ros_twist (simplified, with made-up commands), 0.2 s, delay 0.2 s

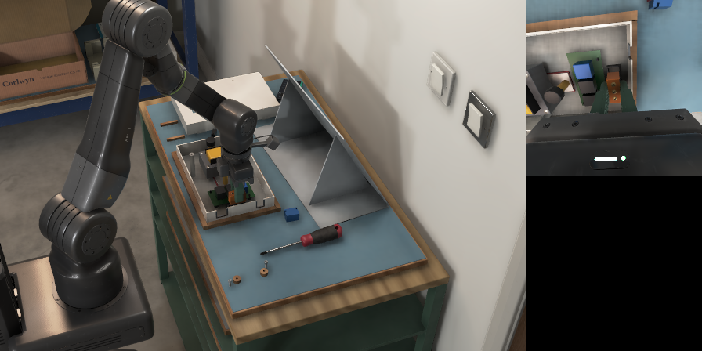R 448 138 72, -1 0 -100, -1 -100 0, 16. Base. Camera 19 -1194 1370, 26 70 -66, 94 -34 1

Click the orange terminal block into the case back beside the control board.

twist: {linear: {x: 0.000, y: -0.003, z: -0.007}, angular: {x: 0.00, y: 0.00, z: 0.00}}
gripper: {position: 0.000}
cmd_vel: {linear: {x: 0.000, y: 0.000}, angular: {z: 0.00}}
